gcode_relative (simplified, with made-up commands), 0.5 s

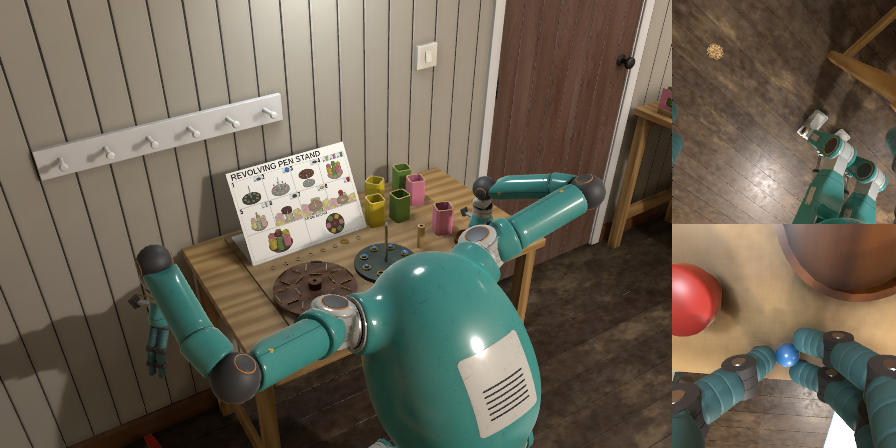R 299 -447 809, 1 0 -100, 5 -100 0, 9, tips 0 -14 146, 12 14 147, -12 11 147. L 261 548 1009, 0 0 -100, 61 -79 0, 126, tips 0 75 145, 12 -74 147, -12 -74 147. Base. Camera -811 807 1998, 70 -46 -55, -57 -82 -3

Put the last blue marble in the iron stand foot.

T1 G91 G1 X0.2 Y0.7 Z17.4 A0.0 B0.0 C0.0 S0.0
T1 M100 (thumb) 0.0 5.3 -1.3
T1 M100 (index) 0.0 0.1 -0.7
T1 M100 (middle) 0.0 2.4 -0.7
